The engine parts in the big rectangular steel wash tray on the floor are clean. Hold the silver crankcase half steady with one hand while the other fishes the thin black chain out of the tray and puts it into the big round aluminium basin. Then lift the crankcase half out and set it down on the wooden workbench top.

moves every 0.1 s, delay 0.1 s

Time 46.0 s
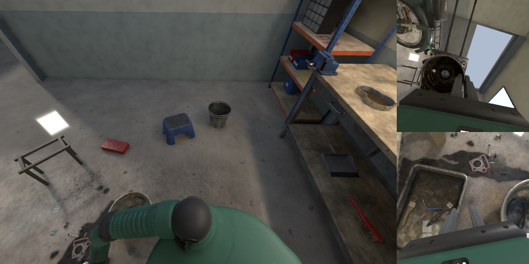C548 R371791264464593495487500599034e432659286 L369594198409497541502400496008e492561135 E414548

Le498501498
R501498500e502503503
Le498502497
hold
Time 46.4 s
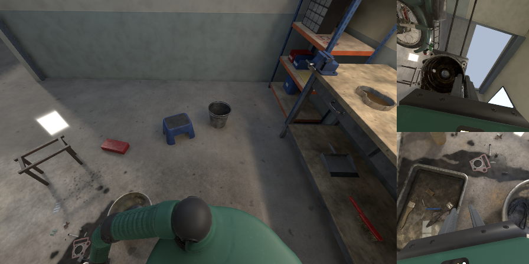C548 R371792264464593495487500599034e433661285 L369594198409496541502400496008e493560137 E414548

hold
hold
hold
hold
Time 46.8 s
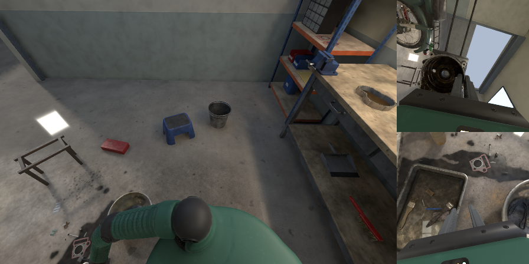C548 R371791264464593495487500599034e433661285 L369594198409496541502400496008e493560137 E414548

hold
R502498501
hold
hold
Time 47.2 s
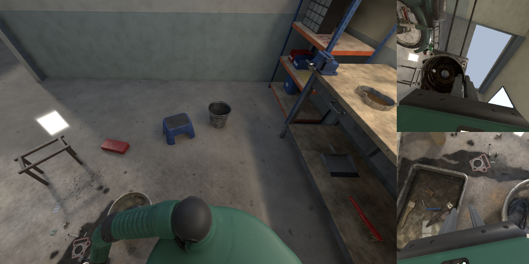C548 R371791264464593495487500599034e433661286 L369594198409496541502400496008e493560137 E414548

hold
R501496500
R501495500
R500494500e501497498 L502495501e496497497
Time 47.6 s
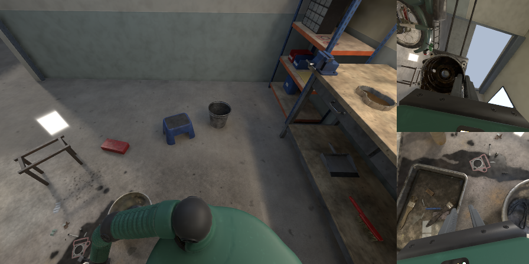C548 R371791264464593495487500599034e433661286 L369594198409496541502400496008e493560137 E414548

R501492500e502496498 Le493495496
R501490500e502493499 Le492494495
R501488501e501491500 Le492494495
R501486500e501489500 L502495501e492493495
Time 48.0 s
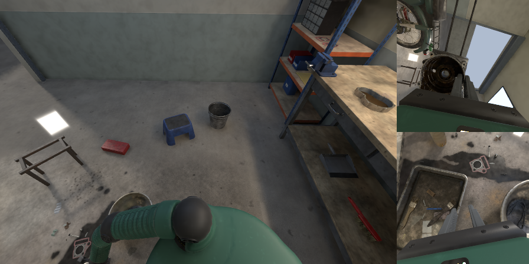C548 R371791264464593495487500599034e433662285 L369597198409496541502400496008e491561136 E414548

R501484500e501488500 Le490492495
R501483500e501486499 Le488491493
R501481501e501484499 Le486491492
R502488500e504492499 Le489493492
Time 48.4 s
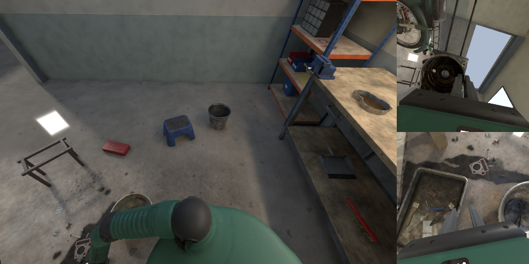C548 R371790264464593495487500599034e433660286 L369601198409496541502400496008e488561136 E414548

R502486501e505491499 L502494501e487490492
R503481501e507486496 Le480487488
R501478500e505482497 Le480489487
R502477500e504482498 Le480490487
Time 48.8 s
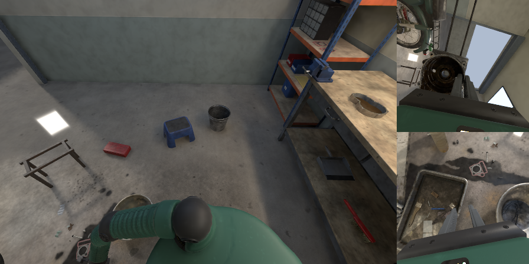C548 R371790264464593495487500599034e432661286 L369608198409496541503400496008e484564134 E414548

R502476500e503480499 Le481492486
R501482501e503486499 Le486496489
R502482501e505487498 Le483495487
R502476500e506481497 Le479494484
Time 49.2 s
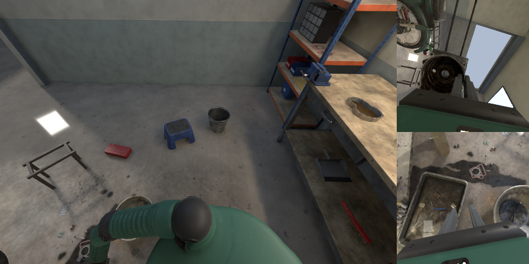C548 R371790264464593496487500599034e432660286 L369615198409496541503400496008e478568131 E414548

R502474500e504479498 Le479496484
R502475501e504479498 Le481497485
R502475501e504479498 Le482498486
R501475500e504480498 Le483499487
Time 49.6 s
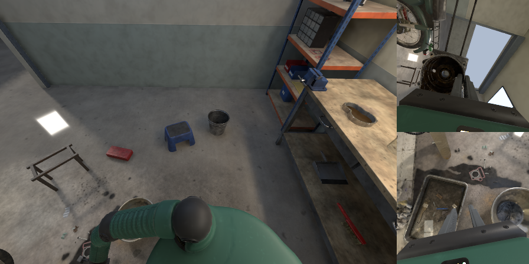C548 R371790264464593496487500599034e433661286 L369626198409496541503400496008e471576127 E414548

R501475500e504480498 Le484500488
R502476501e504480498 Le485501489
R502477501e503481498 Le487501490
R502483500e503487499 Le491502492
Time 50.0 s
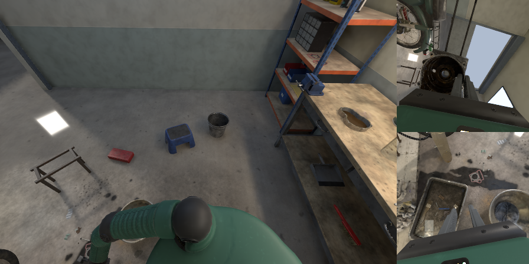C548 R371791264464593496487500599034e433661286 L369635198409496541503400496008e464584124 E414548

R502483501e505488498 L502494501e490502491
R502479501e505484498 Le489501491
R503483500e503487498 Le492503493
R502485501e505490498 Le492502493
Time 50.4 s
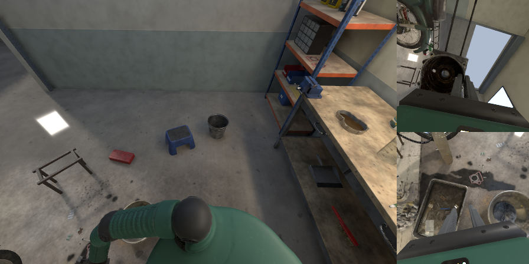C548 R371789264464593496487500599034e432659286 L369641198409496541502400496008e461589122 E414548

R501485501e505491498 Le493502494
R502486501e506491498 Le493503494
R502485500e505490497 Le494502494
Re506496497 L502495502e496503495
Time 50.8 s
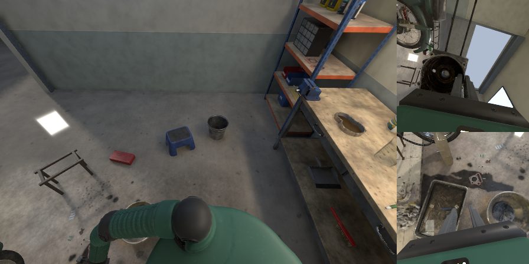C548 R371789264464593496487500599034e432659286 L369645198409496541502400496008e459593121 E414548

R501491501e508497497 Le495502494
R502490501e507496497 Le495503495
R502491501e505496498 Le497503496
R502492501e502496500 L502493501e500500497
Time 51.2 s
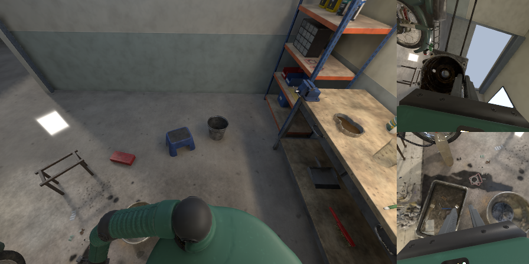C548 R371789264464593496487500599034e432659286 L369648198409496541502400496008e457596120 E414548

Re508500496 Le497501495
Le496504495
R502497500 Le499505497
Le500504498
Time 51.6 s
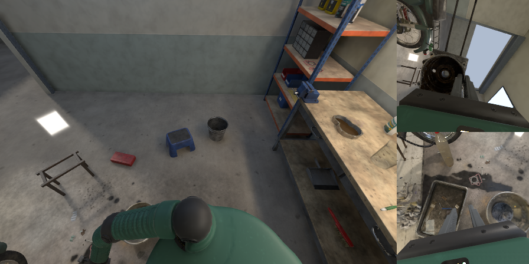C548 R371792264464593495487500599034e434662285 L369652198409496541502400496008e456599120 E414548

Le501503498
Le501503498
Le501503498
Le500504498
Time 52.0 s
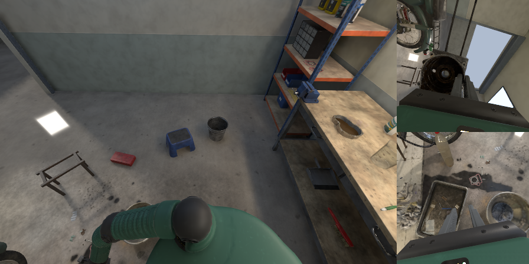C548 R371792264464593495487500599034e434661285 L369651198409496541502400496008e456599120 E414548

Le500504498 B499500500
Le501503498 B492499498
Le501503498 B482498495
Le500504498 B472497493
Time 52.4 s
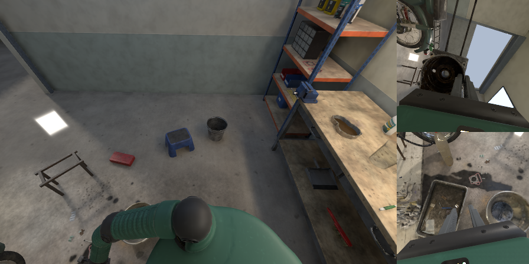C548 R373792264465593495487500599034e434661286 L370652198409497541502400496008e457599120 E414548

R503495501 Le501503498 B464497491
L504494502e500503497 B455496489
Le499504498 B448495487
L503495501e499504498 B442495486
